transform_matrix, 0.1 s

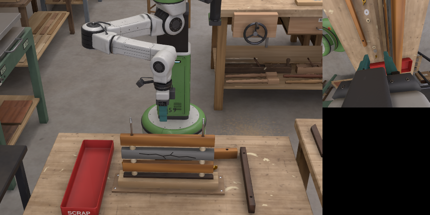R 754 -8 1031, 0 0 -100, 100 0 0, 43. Base. Camera 2205 86 1967, -85 -6 -53, -6 100 -2
matrix: 0.002 1.000 0.002 0.754 1.000 -0.002 0.003 -0.008 0.003 0.002 -1.000 1.031; gripper: 0.043
base: 0.000 0.000 0.000

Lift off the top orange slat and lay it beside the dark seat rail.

matrix: 0.003 1.000 0.002 0.799 1.000 -0.003 0.004 0.003 0.004 0.002 -1.000 1.039
